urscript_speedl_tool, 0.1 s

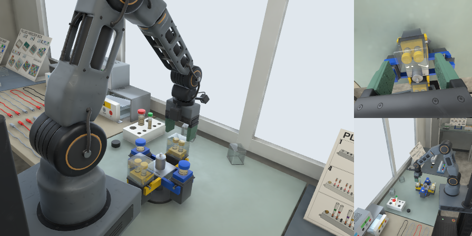R 48 399 738, 0 100 1, 81 0 -59, 72. Base. Camera 591, 4 43 90, 100 -9 0

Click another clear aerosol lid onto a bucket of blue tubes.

speedl(in_tool([0.136, 0.074, -0.012, 0.01, 0.05, -0.45]), a=5)
rq_move(67)
set_base([0.000, 0.000, 0.00])
